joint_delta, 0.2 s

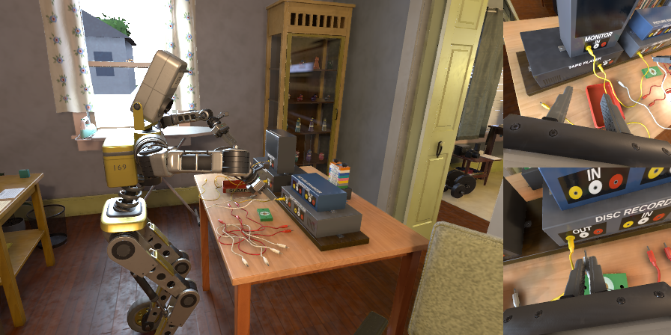R joints 99 40 -115 116 -139 67 95, 523 -153 883, 69 -4 -72, -5 -100 0, 10. L joints 101 82 -89 117 -81 52 -3, 475 273 1028, 59 -45 -67, -61 -79 -1, 47. Torso joints 348. Base. Camera 27 -1261 1409, 33 89 -31, 94 -34 2

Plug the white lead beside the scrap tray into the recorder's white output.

R473485499440487465485498 B500500500
